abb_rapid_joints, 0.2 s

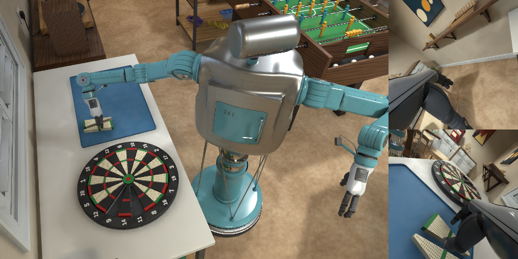R joints -25 46 63 58 85 -96 -103, 144 -660 46, 0 0 -100, 78 63 0, 22, tips 15 21 124, 15 72 125, 7 43 74. L joints -52 70 72 140 72 -73 33, 353 399 271, 0 0 -100, -100 0 0, 96, tips 15 12 123, 21 -106 124, 4 -106 125. Torso joints 303. Base. Camera 984 62 1149, -64 -18 -74, -31 95 3
T_ROB_R: MoveAbsJ [-24.8,46.5,63.1,57.6,84.6,-95.9,-103.3], vmax, fine, tool0;
T_ROB_R: g_MoveTo 21.6;
T_ROB_R: Set_thumb [14.8,21.1,124.0];
T_ROB_R: Set_index [15.3,72.3,125.0];
T_ROB_R: Set_middle [6.5,43.2,74.0];
T_ROB_L: MoveAbsJ [-52.4,70.3,72.0,140.1,72.3,-72.8,32.7], vmax, fine, tool0;
T_ROB_L: g_MoveTo 96.0;
T_ROB_L: Set_thumb [15.1,12.0,123.1];
T_ROB_L: Set_index [21.2,-105.7,124.2];
T_ROB_L: Set_middle [4.1,-106.2,125.3];
Set_torso [303.3];
Set_base [0.0,0.0,0.0];

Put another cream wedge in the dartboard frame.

T_ROB_R: MoveAbsJ [-23.7,46.2,61.8,55.5,84.1,-94.6,-104.9], vmax, fine, tool0;
T_ROB_R: g_MoveTo 22.0;
T_ROB_R: Set_thumb [15.0,21.0,124.0];
T_ROB_R: Set_index [15.3,71.4,125.0];
T_ROB_R: Set_middle [6.5,43.5,73.3];
